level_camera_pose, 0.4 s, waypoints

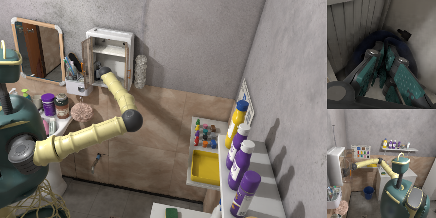R -362 856 1674, -31 46 83, 94 0 35, 6. Base. Camera 2110, 6 55 83, 99 -11 0
R409714668469546583594500535006 B500500500

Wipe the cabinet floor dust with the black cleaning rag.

R410714663472547584595500532004
